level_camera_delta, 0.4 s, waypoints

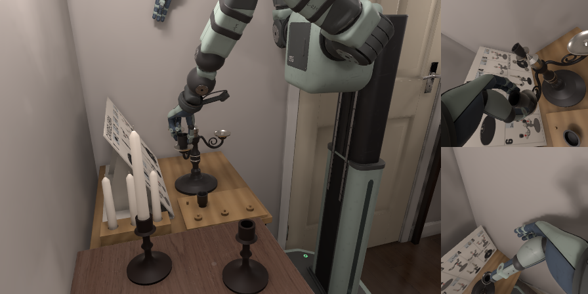R -195 -25 1070, -25 89 -39, -36 28 89, 81, tips 13 -10 103, 18 89 104, 3 90 105, -11 90 102. L -107 313 836, 1 100 0, 72 0 -69, 34, tips 14 -17 105, 20 -63 106, 5 -64 105, -8 -34 50. Base. Camera 515, 0 38 93, 100 1 0

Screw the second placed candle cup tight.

R499500501 L499499501499410501490t499495500i500506500m500505500r500500505 B500500500
